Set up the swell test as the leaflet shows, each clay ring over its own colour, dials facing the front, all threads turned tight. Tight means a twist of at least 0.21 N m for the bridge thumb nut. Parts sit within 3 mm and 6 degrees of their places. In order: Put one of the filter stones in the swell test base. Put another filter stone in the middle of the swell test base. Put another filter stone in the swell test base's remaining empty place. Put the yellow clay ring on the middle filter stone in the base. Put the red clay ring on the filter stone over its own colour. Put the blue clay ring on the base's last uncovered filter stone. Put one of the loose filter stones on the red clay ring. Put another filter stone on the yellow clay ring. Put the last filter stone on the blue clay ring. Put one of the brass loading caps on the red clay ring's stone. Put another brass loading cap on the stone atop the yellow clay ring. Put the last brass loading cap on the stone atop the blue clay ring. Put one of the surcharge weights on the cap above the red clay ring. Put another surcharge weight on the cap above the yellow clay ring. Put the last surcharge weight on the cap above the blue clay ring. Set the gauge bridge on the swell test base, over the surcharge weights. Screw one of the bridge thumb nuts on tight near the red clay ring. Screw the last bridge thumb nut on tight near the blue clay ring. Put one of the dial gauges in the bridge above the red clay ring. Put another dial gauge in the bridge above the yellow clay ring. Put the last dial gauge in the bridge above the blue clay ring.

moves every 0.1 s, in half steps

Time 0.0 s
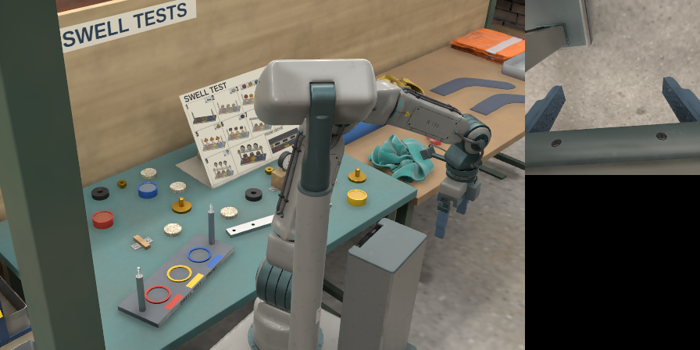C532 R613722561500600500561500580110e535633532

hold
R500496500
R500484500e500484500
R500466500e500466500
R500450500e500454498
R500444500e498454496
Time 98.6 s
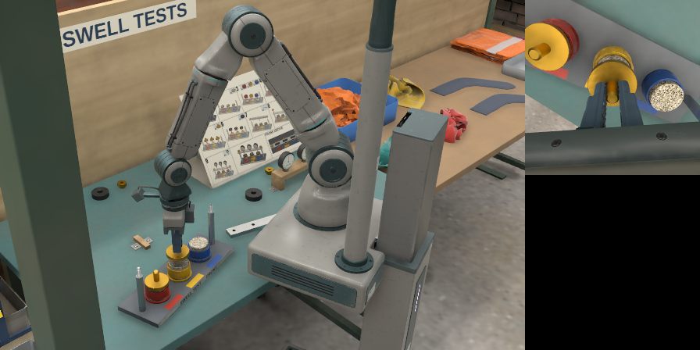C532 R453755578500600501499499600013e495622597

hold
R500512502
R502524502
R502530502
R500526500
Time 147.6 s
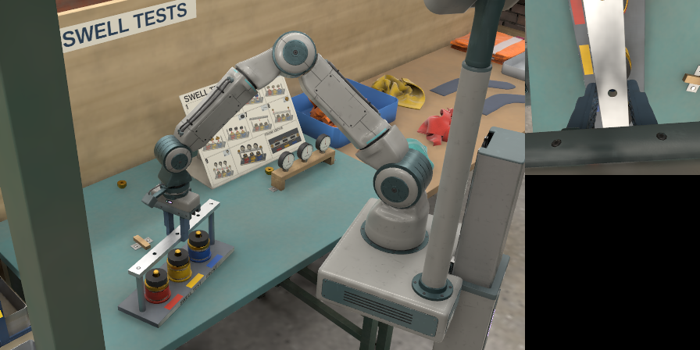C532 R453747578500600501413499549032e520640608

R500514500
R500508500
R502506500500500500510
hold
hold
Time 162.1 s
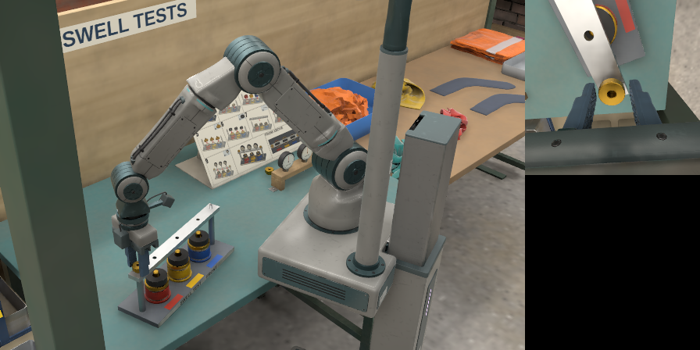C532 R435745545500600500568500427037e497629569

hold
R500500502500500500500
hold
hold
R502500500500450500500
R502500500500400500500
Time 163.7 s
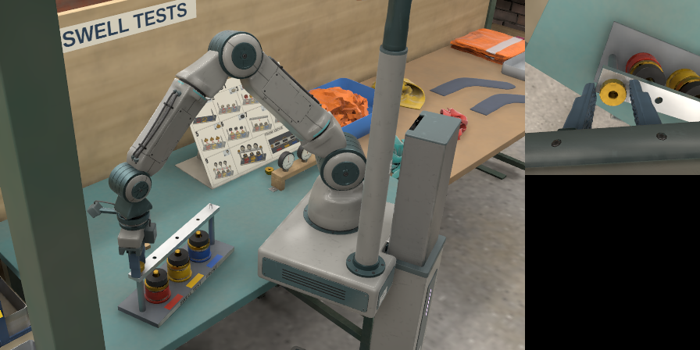C532 R435745545500600501507499600037e488632588

R500500500500372500500
R500500500500372500500
R500500500500372500500
R502500502500372500500
R502500500500372498500
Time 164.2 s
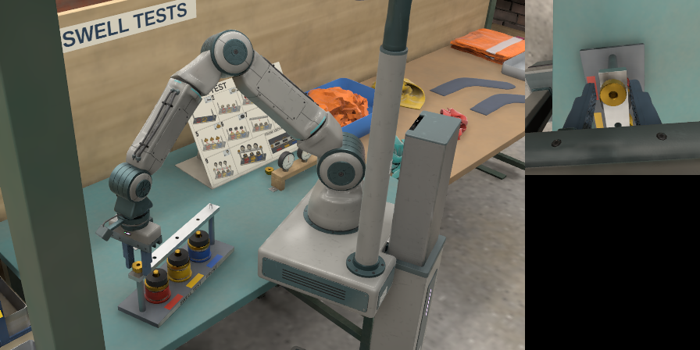C532 R435745545499600500408499540037e483636598

R500500500500372500500e476528542
R500500500500372500500
R500500502500372500500
R500500500500370500500
R500500498500370500500e477536538
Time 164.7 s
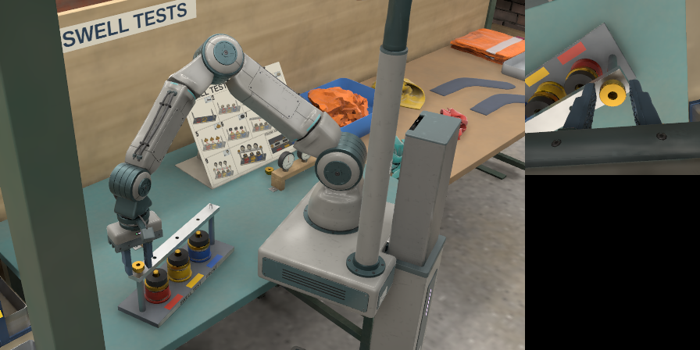C532 R435746545500600500424500435037e478643608

R500500500500372500500
R500500502500372500500
R500500500500372500500
R502500500500380500480e480538528
R500500500500422500500
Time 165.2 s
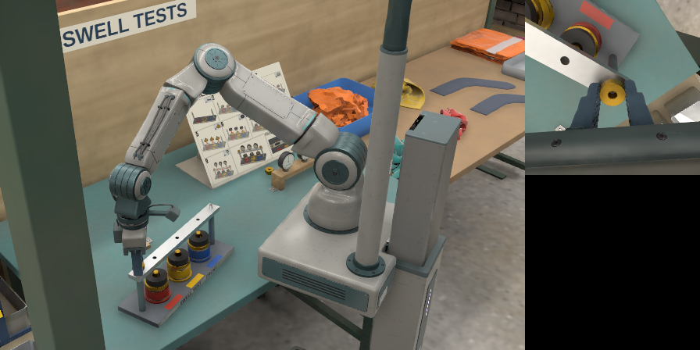C532 R435745545500600500521500402027e473652616

R502500500500468500500
hold
R500500500500508500500
R502502500500550500500
R502502500500596500500
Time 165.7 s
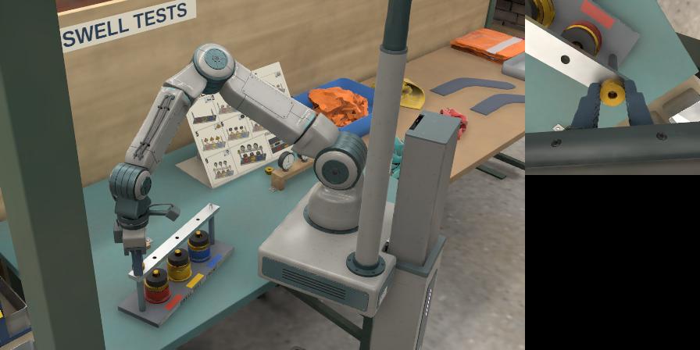C532 R435745545500600500505500400027e473652617

R502502500500622500500
R502502500500628500500e517468470
R502502500500630500500
R502502500500630500500
R502502500500628500500
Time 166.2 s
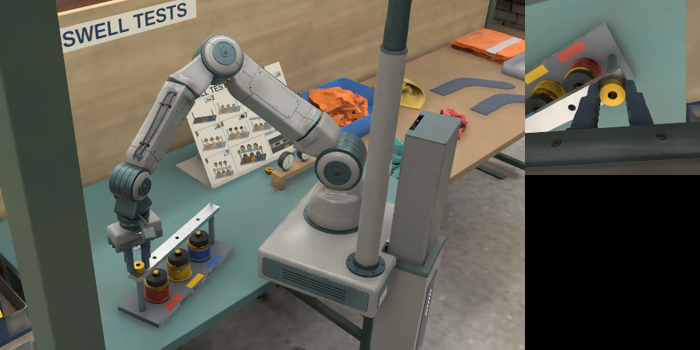C532 R435745545500600500419500441027e477644609

R502502500500628500500
R502502500500628500500
R502502500500628500500e519476462
R502502500500630500500
R502502500500630500500
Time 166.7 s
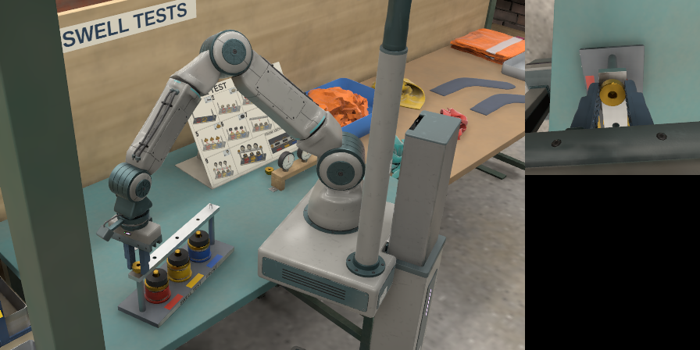C532 R435745545499600500412499547027e483636599

R502502500500628500500
R502502500500628500500
R502502500500628500500
R502502500500628500500e517488464
R502502500500628500500
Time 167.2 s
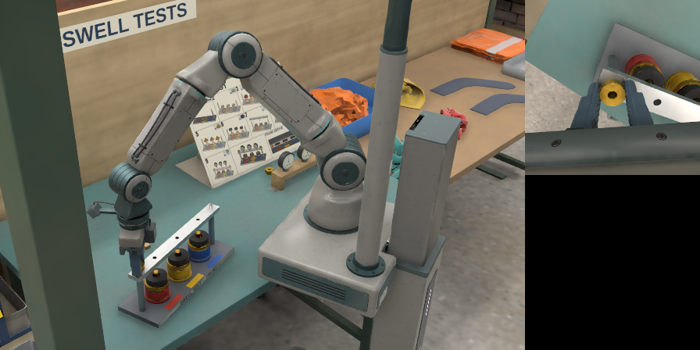C532 R435745545499600500515500599027e488632589

R502502500500628500500
R502502500500628500500
R502502500500628500500
R502502500500630500500
R502502498500630500500
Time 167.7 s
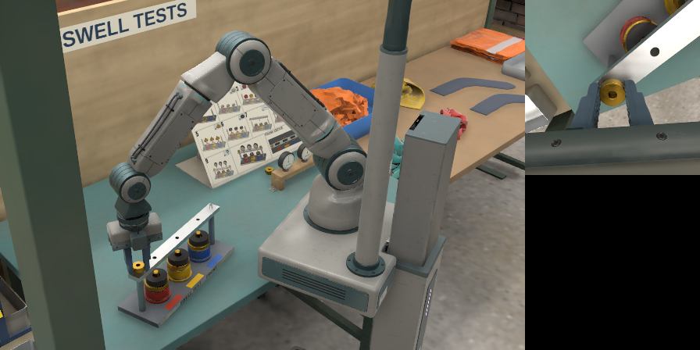C532 R435745545500600501595500530027e493630579

R502502498500628500500
R502502498500628500500e515498469
R502502498500628500500
R502500498500620500510
R502500500500578502500
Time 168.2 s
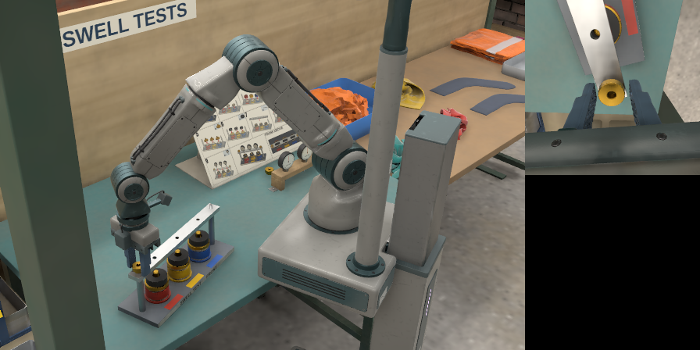C532 R435745545500600500572500431037e497629570

R500500500500532502500
hold
hold
hold
R500500502500450500500
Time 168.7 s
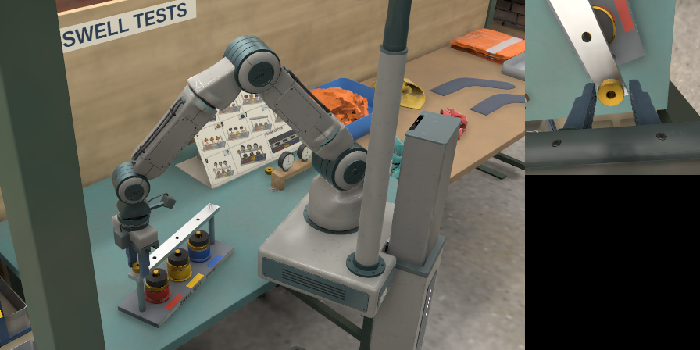C532 R435746545499600500568501426037e498629569

R500500502500400498500
R498500502500374498500
R500500500500372500500
R500500500500372500500
R500500500500372500500
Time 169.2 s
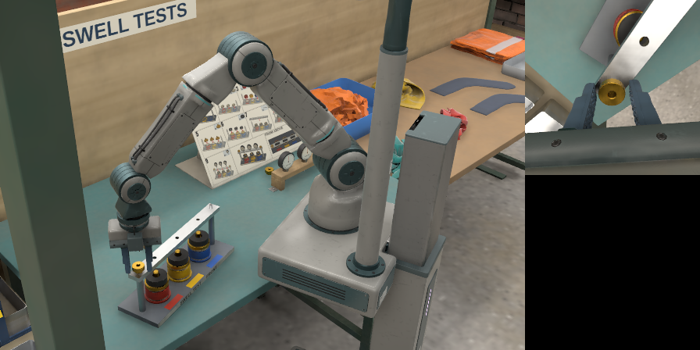C532 R435746545500600501596500527037e494629577

R500500500500372500500e480506544
R500500500500372500500
R500498500500372500500
R500500500500372498500
R500500500500372498500
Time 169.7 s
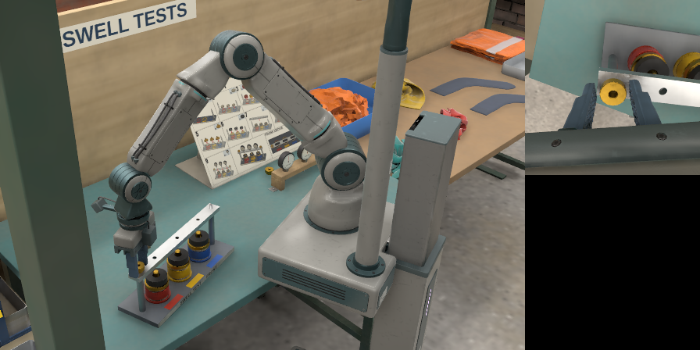C532 R435746545500600501518499598037e489631587

R500500502500372500500
R500500500500372500500
R502500500500372500500
R500500500500372498500e476522544
R500500502500372500500
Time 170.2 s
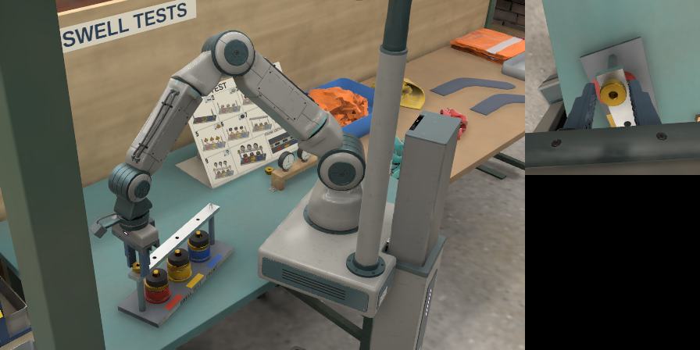C532 R435746545500600500419500559037e484635596

R500500500500372500500
R500500500500372500500
R500500500500372500500e476532542
R500500502500372500500
R500500500500372500500
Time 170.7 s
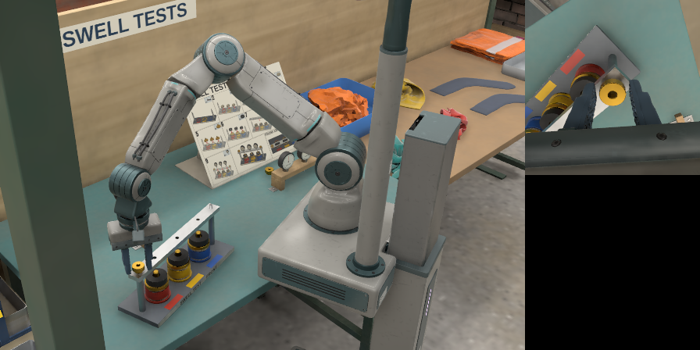C532 R435746545500600500411500454037e478642607

R500500498500372500500
R502502498500372500500
R500500502500372500500
R500500502500372500500e479542534
R500500500500380500480
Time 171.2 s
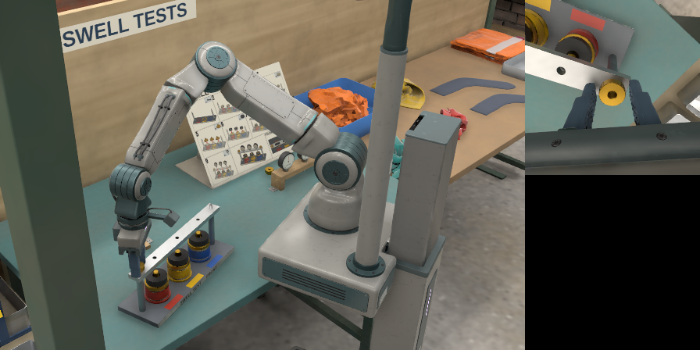C532 R435746545500600500502500400037e474651615

R500502500500420500500
hold
R502500500
R502500500500508500500
R502500500500550500500
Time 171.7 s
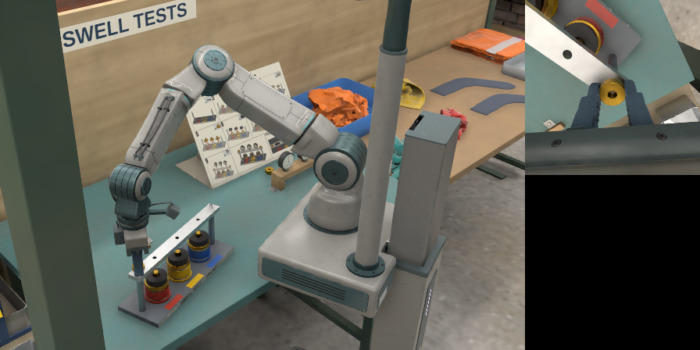C532 R435746545499600500523500403026e472654617

R502500500500596500500
R502500500500624500500e516466473
R502500500500628500500
R502500500500628500500
R502500500500628500500
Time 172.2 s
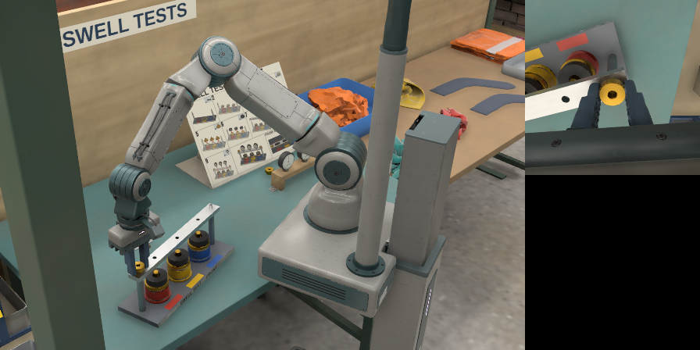C532 R435746545500600500426500432026e476646611

R502500500500628500500
R502500498500628500500e519472464
R502500498500630500500
R500500498500630500500
R500500498500628500500
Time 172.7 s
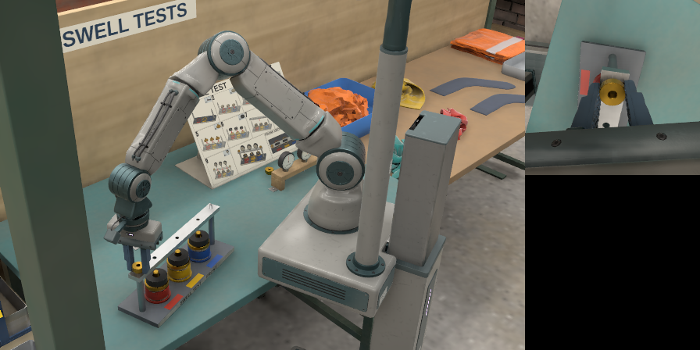C532 R435746545500600501407500537026e481638601

R500500498500628500500
R500500498500628500500
R500500498500628500500e519482464
R500500500500628500500
R500500500500628502500
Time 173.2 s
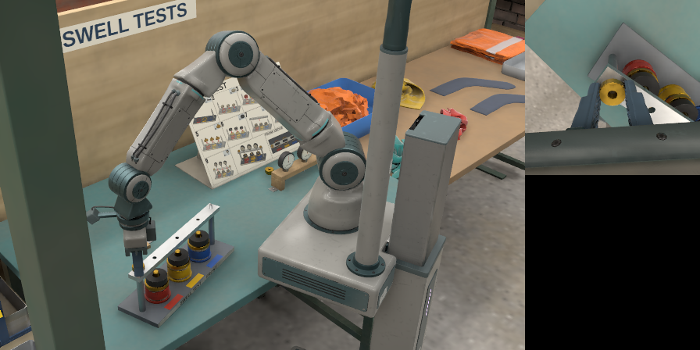C532 R435746545500600500492500600026e487633591

R500500500500628500500
R500500500500628500500
R500500500500628500500
R500500500502628500500e517494464
R500500500502628500500
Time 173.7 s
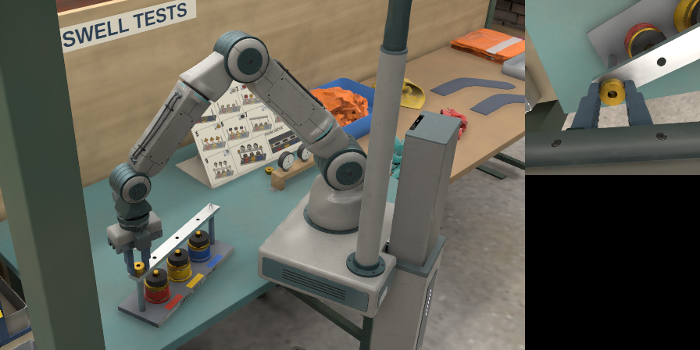C532 R435746545500600500580500560026e491630581

R500500500500630500500
R500500500500630500500
R500500500500628500500
R500500500500628500500
R502500500502620500511
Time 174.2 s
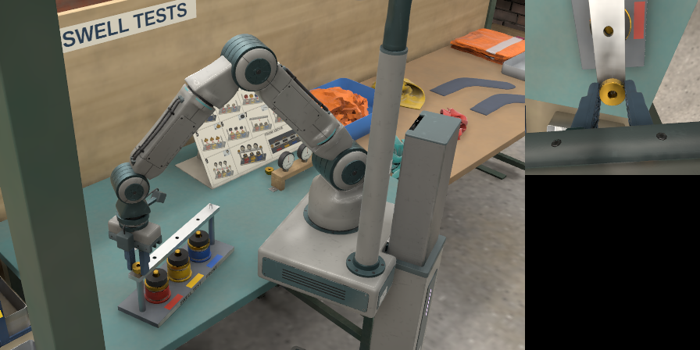C532 R434746545500600500583500445026e496629571

R502500500502578500500
R500500500500532500500
hold
R500500502
hold
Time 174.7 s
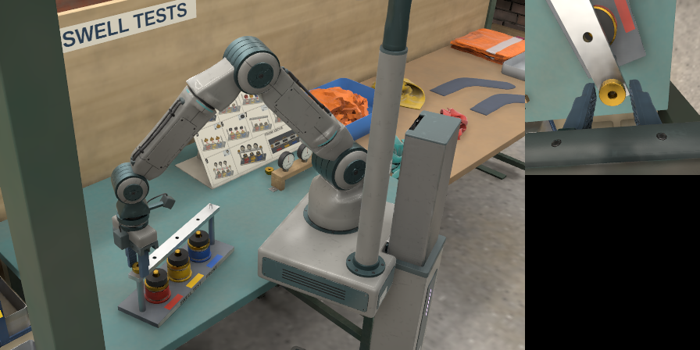C532 R435746545500600500568500426037e497630568

hold
hold
R500500500500450500500e492500521
R500500500500402500500
R498498502500374500500
R500498502500372500500
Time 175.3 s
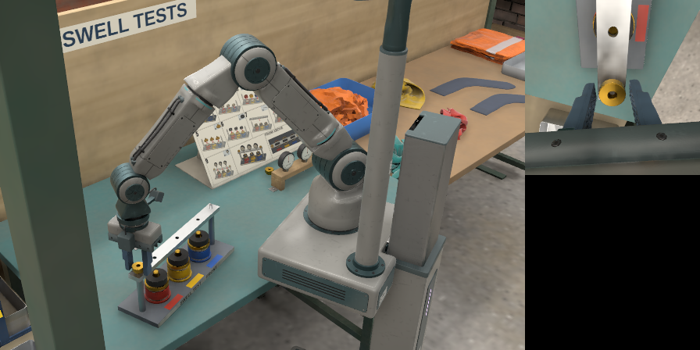C532 R435746545500600501596500472037e495630573

R502500500500372500500
R500502500500372500500
R500500500500372500500
R500500500500372498500e478508544
R500500502500372498500
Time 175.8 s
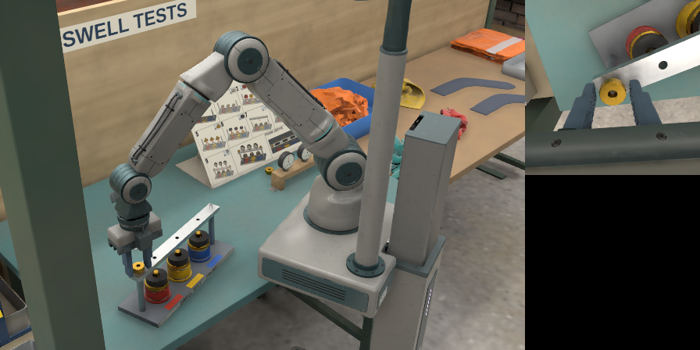C532 R435746545499600501575500566037e491631583

R498500502500372500500
R500500500500372500500
R502500498500372500500
R500500500500372500500
R500500502500372500500e478518544
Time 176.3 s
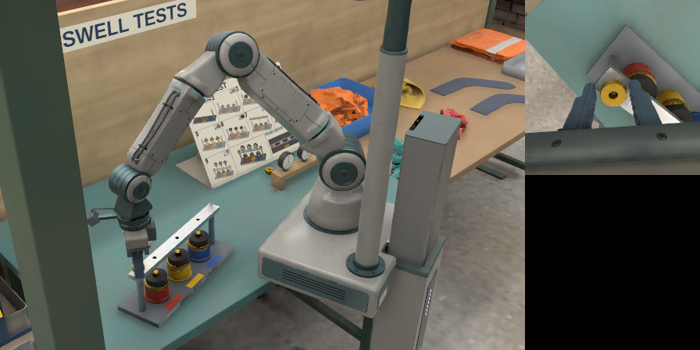C532 R435746545499600500463499593037e486633592

R502500502500372498500
R500500500500372498500
R500500500500372500500
R500500500500372500500
R500500500500372500500
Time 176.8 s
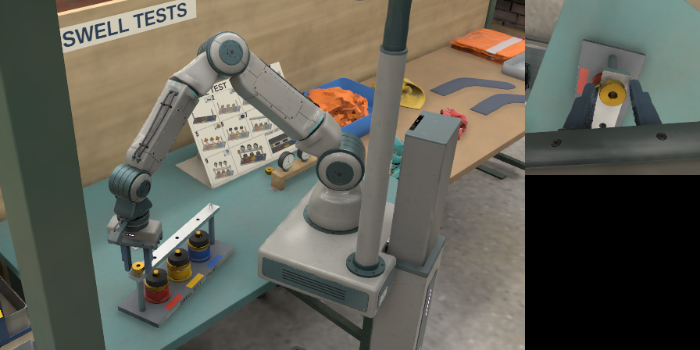C532 R435746545500600500402500519037e481639603

R500500500500372500500e476534542
R500500500500372500500
R500500502500372500500
R500500500500372500500
R500500500500380500480
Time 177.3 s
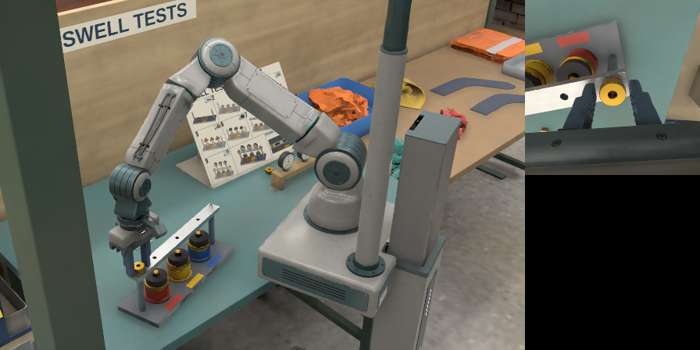C532 R435746545500600501449500414037e475647612

R500500500500420500500
hold
hold
R502500500500508500500
R502500500500550500500e505490492
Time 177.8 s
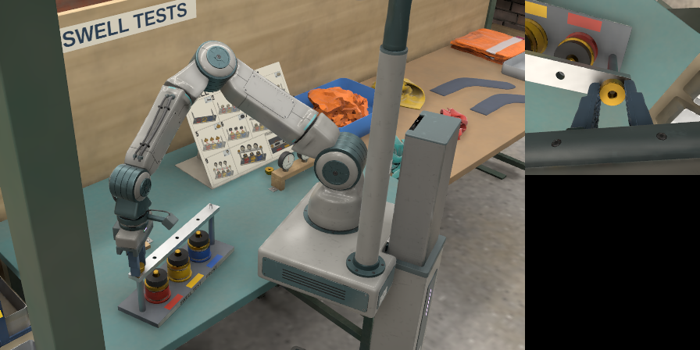C532 R435746545500600501481500402026e474650614

R502500500500596500500
R502500500500622500500
R502500500500628500500
R502500500500628500500
R502500500500628500500e519470466
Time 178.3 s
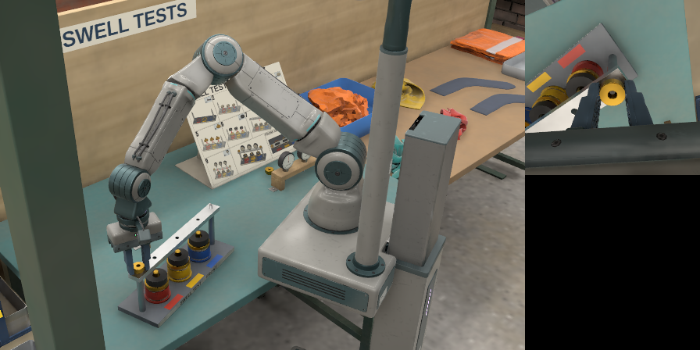C532 R435746545500600500408500461026e478642607

R502500500500628500500
R500500500500630500500
R500500500500630500500
R500500500500628500500
R500500500500628500500
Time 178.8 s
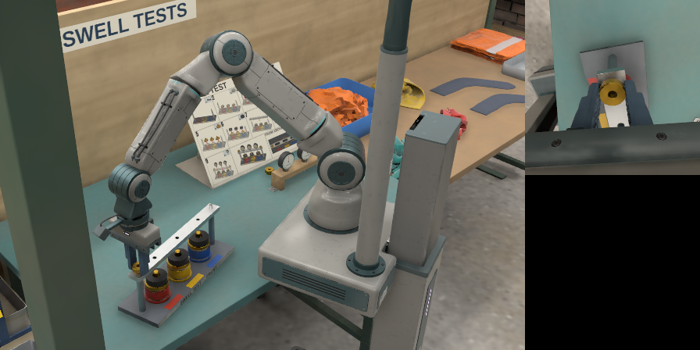C532 R435746545500600500424500565026e483636597

R500500500500628500500e519484462
R500500500502628500500
R500500500502628500500
R500500500502628500500
R500500500502628500500
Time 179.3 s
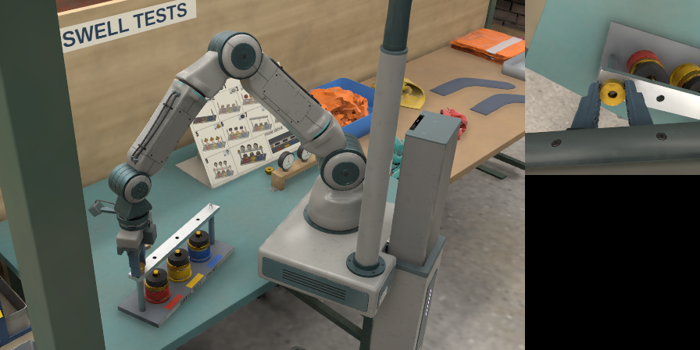C532 R435746545500600500526500597026e489632587

R500500500502628500500
R500500500502628500500e517494464
R500500500502628500500
R500500500502628500500
R500500500502630500500
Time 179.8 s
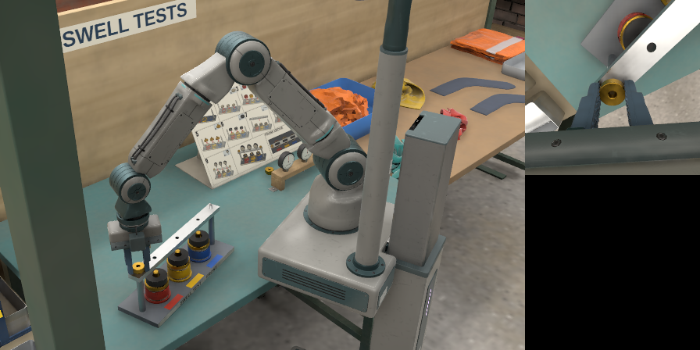C532 R435746545500600500598500520026e493630578

R500500500502628500500
R500500500500628500500
R500500500500620500511
R502500500500580500500
hold
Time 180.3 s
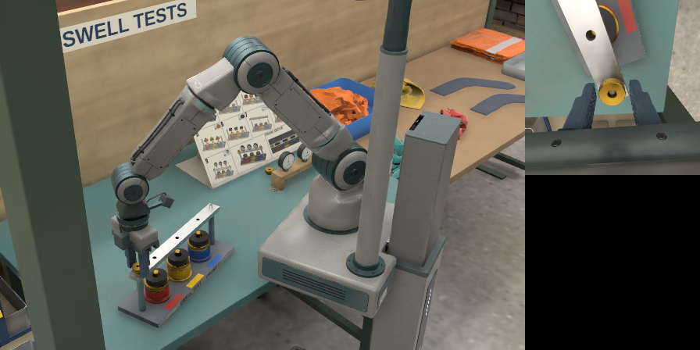C532 R434746545500600500572500431037e497630569

R500500502
hold
hold
hold
R500500502500454500500e492498519
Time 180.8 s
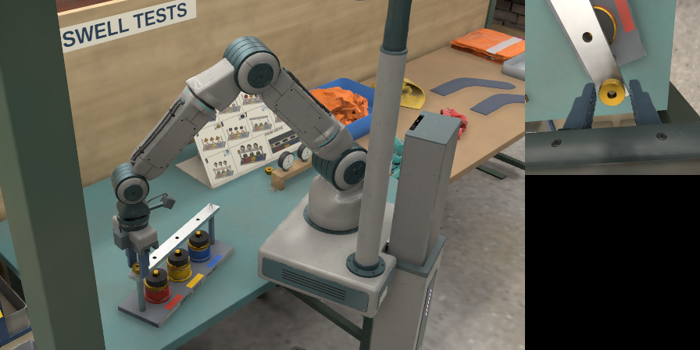C532 R435746545500600500568500427037e497630568

R500500502500408500500
R500500502500382500500
R500500500500380500500
R500500500500380500500
R500500500500382500500
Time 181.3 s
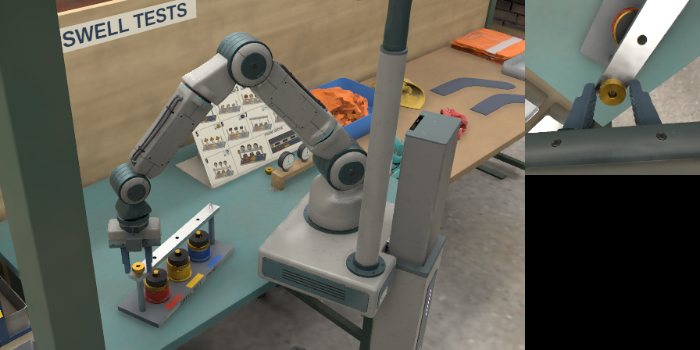C532 R435746545500600501598500520037e494630576

R500500500500382500500e481506540
R502500500500380500500
R500500502500380500500
R500500500500382500500
R500500500500382498500
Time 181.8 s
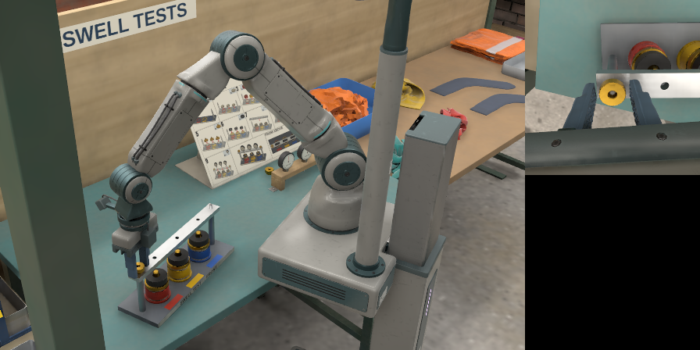C532 R435746545499600500533500594037e489631586

R500500500500380498500
R500500502500380500500
R500498500500380500500e479514540
R502500500500382500500
R500500500500382500500
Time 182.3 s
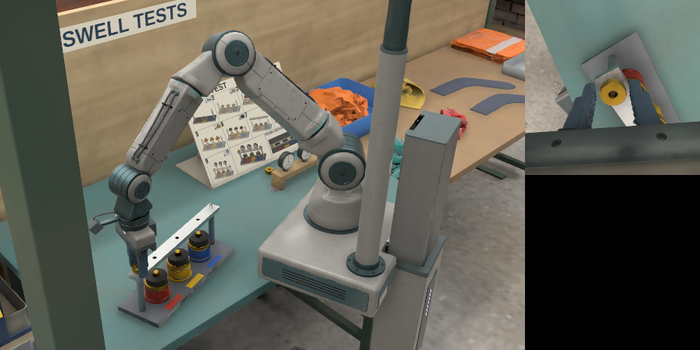C532 R435746545500600500443500582037e484635595

R500502500500380500500
R500500500500380500500
R500500500500382500500e477528540
R500500500500382500500
R500500500500380500500
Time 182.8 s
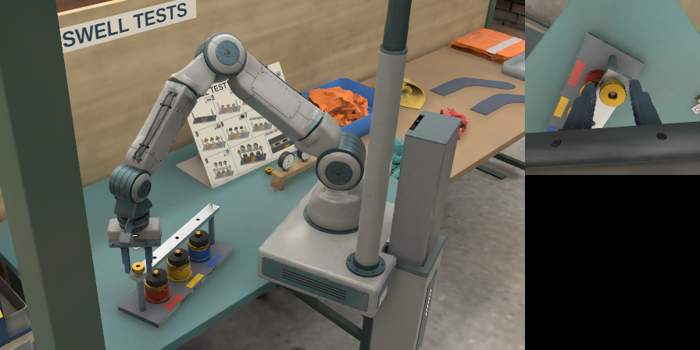C532 R435746545500600500400500493037e479641605

R500500500500380500500
R500500500500380500500
R500500502500388500480
R500500500500428500500
R502500500500470500500
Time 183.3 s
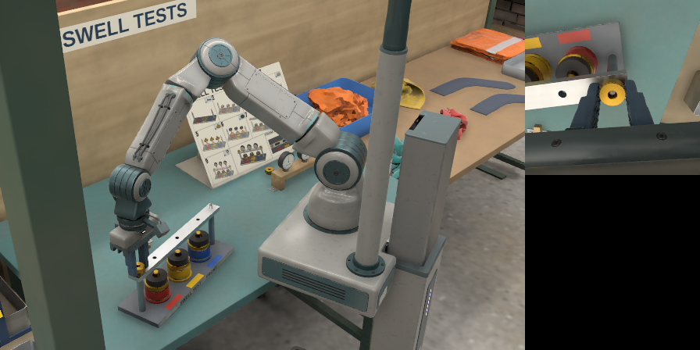C532 R435746545500600500447500415027e475647612

hold
R502500500500508500500
R502500500500546500500e505492492
R502500500500588500500
R502500500500612500500
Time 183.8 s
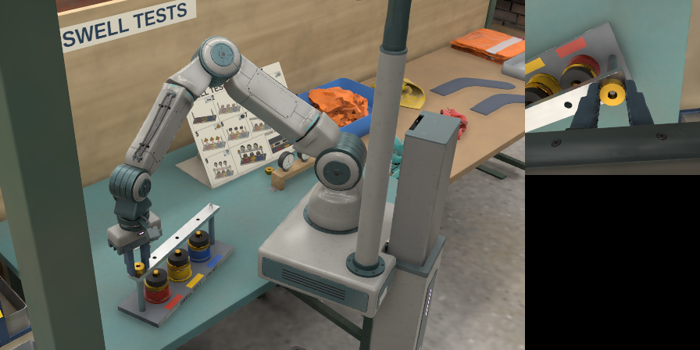C532 R435746545500600500419500441027e476645610

R502500500500618500500
R502500500500620500500
R502500500500620500500e517476466
R500500500500618500500
R500500500500618500500
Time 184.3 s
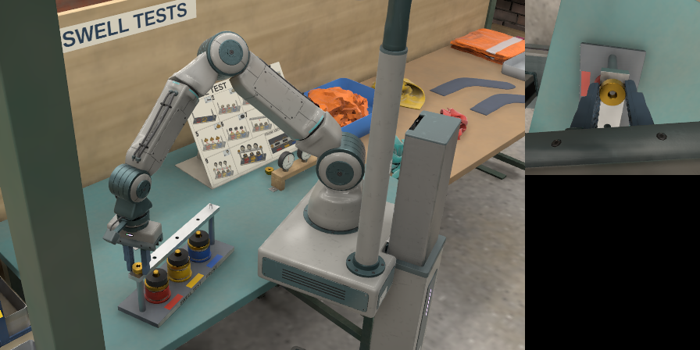C532 R435746545500600500404500529027e481638601

R500500500500618500500
R500500500500620500500
R500500500500618500500
R500500500500618500500
R500500500500618500500e517488466
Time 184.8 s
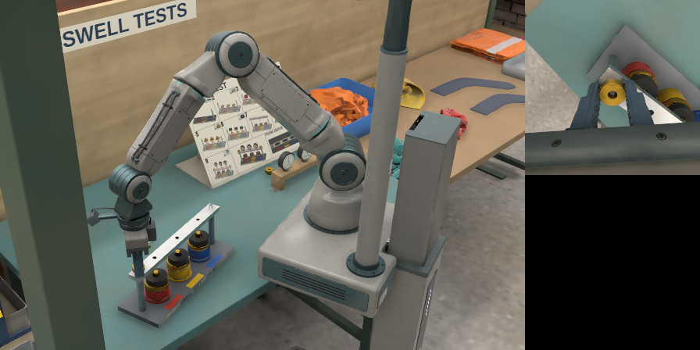C532 R435746545500600500486500599027e486633591

R500500500500618500500
R500500500500618500500
R500500500500618500500
R500500500500618500500
R500500500500618500500
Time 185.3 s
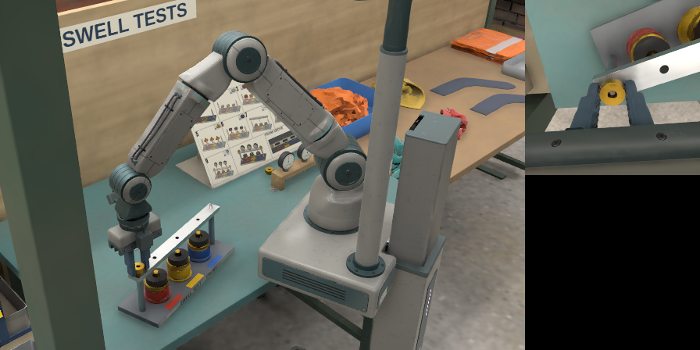C532 R435746545500600500578500563027e491631582

R500500500502618500500
R500500500502612500500e514496471
R500500500500574500500
R500500502500532500500
hold
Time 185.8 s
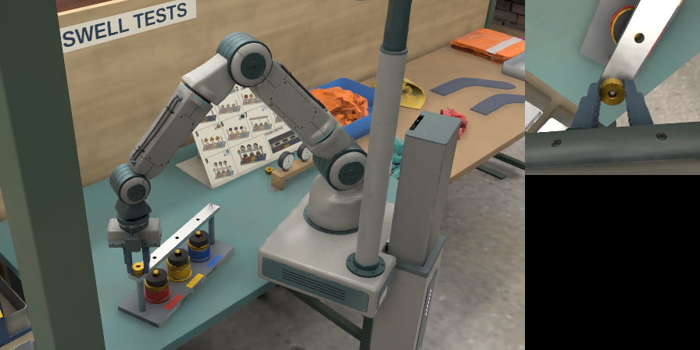C532 R435746545500600500600500504026e493630577

hold
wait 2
R500500500500522500500
R500500500500542500500
R502500500500538500500
hold
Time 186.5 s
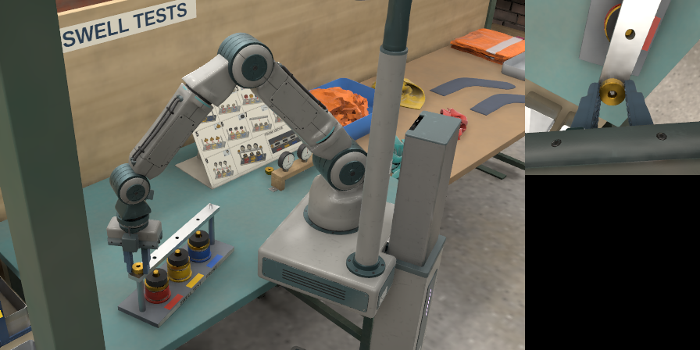C532 R435746545500600500599500486026e494630575

hold
hold
R502500502500504500511
hold
hold
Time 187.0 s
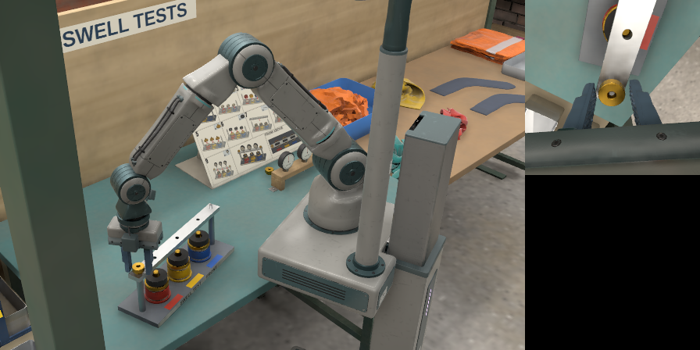C532 R435746545500600500599500484037e494630575

hold
hold
hold
R500470502
R503442510500498500500
R518428541500492500500
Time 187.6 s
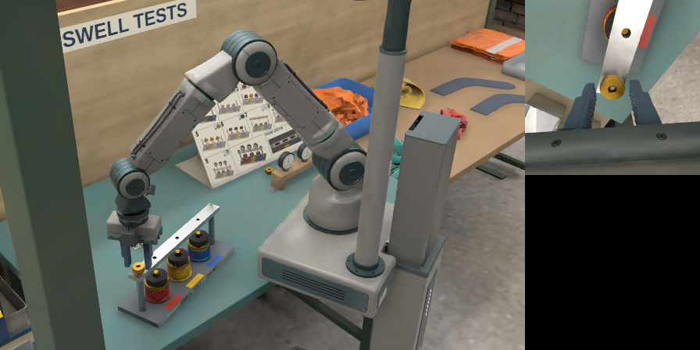C532 R435743546500600500599500483037e497627576

R537438575500486500500
R547458600500482500500
R552480612500480500500
R554498616500478498500
R554506616500478498503
